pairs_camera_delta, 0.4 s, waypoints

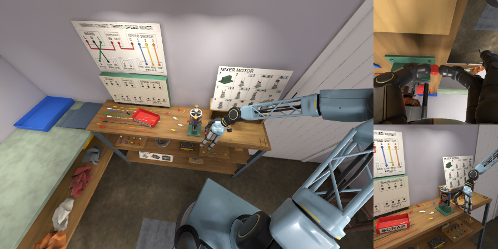R 136 69 887, -52 44 73, -13 80 -58, 14, tips 0 -22 158, 30 98 174, 0 16 160, -30 98 174. Camera 805, 0 -58 -81

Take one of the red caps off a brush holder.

position x=+1 y=+30 z=+24 rotation rx=-0.3 ry=-0.1 rz=-0.1 grip=-14 thumb thumb_x=+0 thumb_y=+3 thumb_z=-1 index index_x=+0 index_y=+1 index_z=+0 middle middle_x=+0 middle_y=-5 middle_z=-3 ring ring_x=+0 ring_y=+1 ring_z=+0
